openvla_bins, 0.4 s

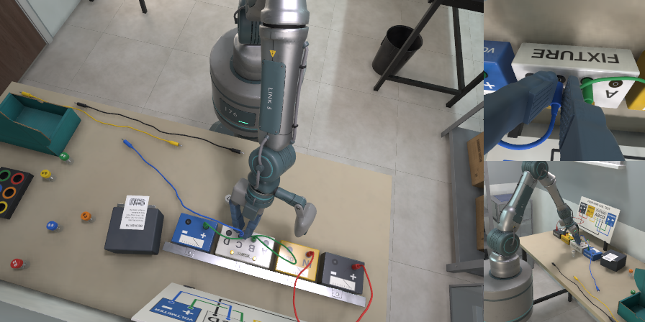R 10 183 753, -21 75 62, 88 43 -22, 10. Base. Camera 830, 4 -42 -91

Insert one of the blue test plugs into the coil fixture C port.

128 129 136 128 128 128 19 128 128 128
